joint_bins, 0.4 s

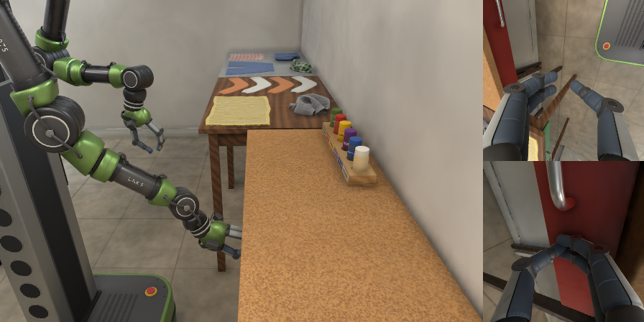R joints -15 7 44 -18 -24 30, 577 -133 721, 94 1 -35, 35 0 94, 0, tips 0 -5 142, 12 -1 143, -12 -1 143. L joints -18 -37 127 6 -107 18, 238 176 883, 38 0 -93, -93 0 -38, 19, tips 0 19 145, 12 -17 146, -12 -17 146. Torso joints 735. Base. Camera 591 -892 1369, -5 89 -45, 100 4 -2

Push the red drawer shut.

124 113 149 128 122 131 0 128 128 128 128 127 128 128 128 128 128 127 128 128 129 128 38 128 128 128 128 128 128 128 128 128 128 128 128 128
